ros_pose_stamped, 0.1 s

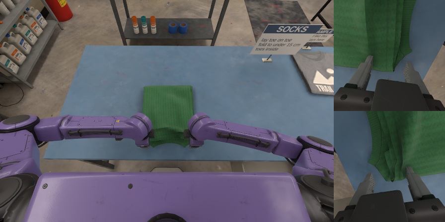R 309 -115 871, 10 1 -99, 99 2 10, 67. L 309 97 869, 10 0 -99, -99 -2 -10, 66. Base. Head 0 63. Camera 113 0 1534, 45 0 -89, 0 -100 0
right_pose: {position: {x: 0.3086, y: -0.1147, z: 0.8713}, orientation: {x: 0.699, y: 0.713, z: 0.037, w: 0.034}}
right_gripper: {position: 0.0673}
left_pose: {position: {x: 0.3088, y: 0.0965, z: 0.8690}, orientation: {x: -0.714, y: 0.698, z: -0.037, w: 0.036}}
left_gripper: {position: 0.0660}
base: {forward: 0.0000, left: 0.0000, turn_left: 0.000}
head: {pan: 0.000, tilt: 1.100}

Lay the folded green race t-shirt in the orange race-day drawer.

right_pose: {position: {x: 0.3079, y: -0.1147, z: 0.8621}, orientation: {x: 0.698, y: 0.712, z: 0.059, w: 0.056}}
left_pose: {position: {x: 0.3090, y: 0.0965, z: 0.8598}, orientation: {x: -0.712, y: 0.697, z: -0.062, w: 0.061}}
left_gripper: {position: 0.0662}
base: {forward: 0.0001, left: 0.0000, turn_left: 0.000}
